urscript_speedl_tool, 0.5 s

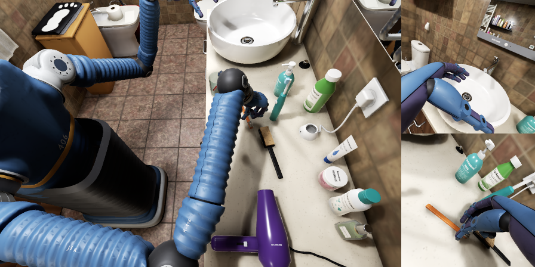R 138 641 429, -6 100 -2, 97 6 24, 21, tips 14 24 144, 24 60 142, 6 59 142, -9 31 70. L 3 438 836, 79 42 -45, -52 5 -85, 116, tips 15 27 139, 23 -111 142, 6 -111 142, -11 -111 137. Camera 678, -7 87 49, 100 8 0

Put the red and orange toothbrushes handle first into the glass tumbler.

speedl(in_tool([0.001, 0.004, 0.043, 0.00, -0.01, -0.01]), a=5) # right
rq_move(208) # right
set_thumb([0.000, 0.000, 0.000]) # right
set_index([0.000, 0.000, 0.000]) # right
set_middle([0.000, 0.000, 0.000]) # right
set_ring([0.000, 0.000, 0.000]) # right
speedl(in_tool([0.000, 0.000, 0.000, 0.00, 0.00, 0.00]), a=5) # left
rq_move(0) # left
set_thumb([0.000, 0.000, 0.000]) # left
set_index([0.000, 0.000, 0.000]) # left
set_middle([0.000, 0.000, 0.000]) # left
set_ring([0.000, 0.000, 0.000]) # left
